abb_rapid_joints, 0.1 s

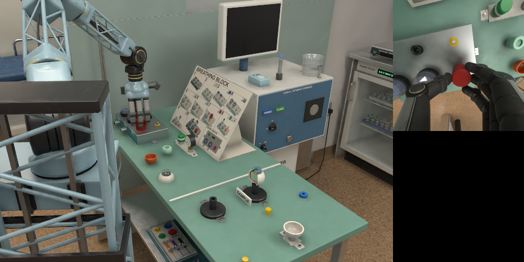R joints -20 55 -42 96 44 50 127, 742 -114 93, -6 -2 -100, -98 -21 6, 37, tips 0 -25 175, 30 22 177, 0 35 179, -30 20 176. Torso joints 617. Base. Camera -779 -287 790, 89 -4 -45, -5 -100 0
MoveAbsJ [-20.0,55.3,-42.2,96.2,43.6,49.6,127.0], vmax, fine, tool0;
g_MoveTo 36.7;
Set_thumb [0.0,-24.7,175.2];
Set_index [30.3,22.0,176.7];
Set_middle [0.0,35.3,179.1];
Set_ring [-30.3,20.1,176.1];
Set_torso [617.5];
Set_base [0.0,0.0,0.0];

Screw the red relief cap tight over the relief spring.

MoveAbsJ [-20.6,56.1,-44.0,96.2,46.8,51.0,136.9], vmax, fine, tool0;
g_MoveTo 22.1;
Set_thumb [0.0,-14.7,171.2];
Set_index [30.3,18.8,175.5];
Set_middle [0.0,17.3,174.9];
Set_ring [-30.3,20.0,176.2];
Set_base [-0.1,0.0,0.0];
